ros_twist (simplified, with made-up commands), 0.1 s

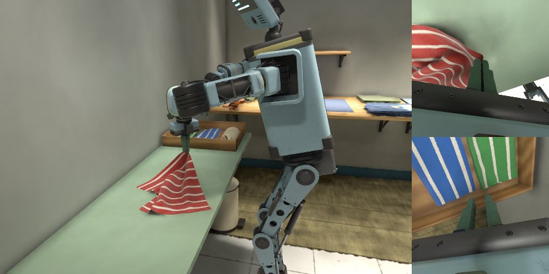R 465 -328 117, 27 0 -96, 96 -2 27, 18. L 381 229 106, 0 1 -100, -65 -76 0, 2. Base. Camera -32 1307 548, 27 -91 -32, -96 -28 -3

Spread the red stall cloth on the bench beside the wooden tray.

right_twist: {linear: {x: 0.000, y: 0.000, z: 0.000}, angular: {x: 0.00, y: 0.00, z: 0.00}}
right_gripper: {position: 0.018}
left_twist: {linear: {x: 0.035, y: -0.165, z: -0.048}, angular: {x: 0.00, y: 0.07, z: -0.12}}
left_gripper: {position: 0.000}
cmd_vel: {linear: {x: 0.000, y: 0.000}, angular: {z: 0.00}}
